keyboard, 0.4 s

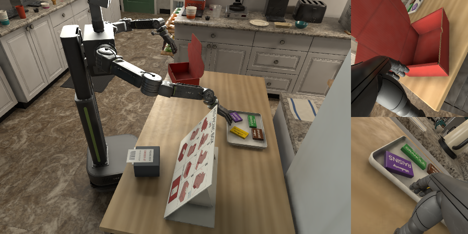R 281 860 1027, 3 100 -1, 98 -4 -19, 81, tips 12 -11 103, 18 89 104, 3 90 105, -10 90 102, -24 88 86. L -33 736 1670, 0 100 1, -81 0 59, 81, tips 12 11 103, 18 -89 104, 4 -89 105, -11 -90 102, -23 -88 86. Base. Camera 1757, 2 63 77, 100 -3 0

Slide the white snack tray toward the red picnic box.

R> a38 f1 w9
